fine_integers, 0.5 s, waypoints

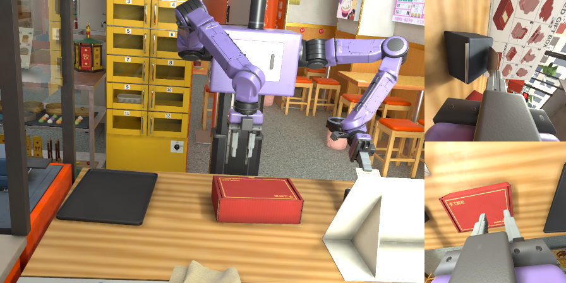R 591 -111 216, 0 0 -100, 0 -100 0, 36. L 516 322 146, 90 -8 -42, 42 -4 91, 0. Base. Camera 1774 -346 650, -94 12 -32, 10 99 8
59063,-11072,21613,-31382,36,-26,3603,51575,32154,14633,15790,14409,9134,13,0,0,0

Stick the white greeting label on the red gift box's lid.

59036,-11094,21593,-31371,10,-14,3603,52375,32067,16464,15784,14407,9152,0,10,0,-1
